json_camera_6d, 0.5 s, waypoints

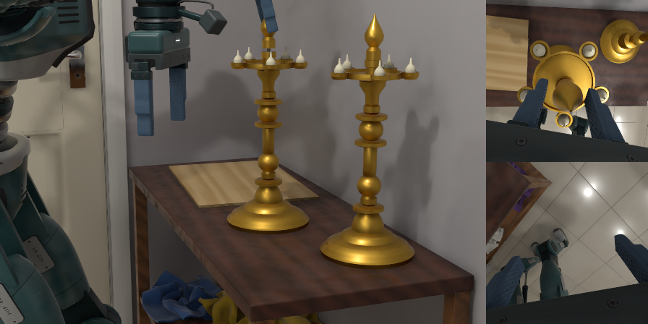R -110 -59 1082, 1 97 22, -27 22 -94, 110. L 52 -267 1550, 24 94 23, 13 20 -97, 46. Base. Camera 1199, 0 -98 -22
{"right": {"position": [-0.110, -0.059, 1.082], "rotation": [0.963, 0.053, -0.263, -0.268, 0.217, -0.939], "gripper": 0.110}, "left": {"position": [0.052, -0.267, 1.550], "rotation": [0.962, -0.264, 0.069, 0.126, 0.204, -0.971], "gripper": 0.046}, "base": [0.000, 0.000, 0.000]}

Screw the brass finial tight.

{"right": {"position": [-0.110, -0.059, 1.082], "rotation": [0.963, 0.053, -0.263, -0.268, 0.217, -0.939], "gripper": 0.110}, "left": {"position": [0.051, -0.265, 1.550], "rotation": [0.913, -0.093, 0.398, 0.408, 0.193, -0.892], "gripper": 0.046}, "base": [0.000, 0.000, 0.000]}
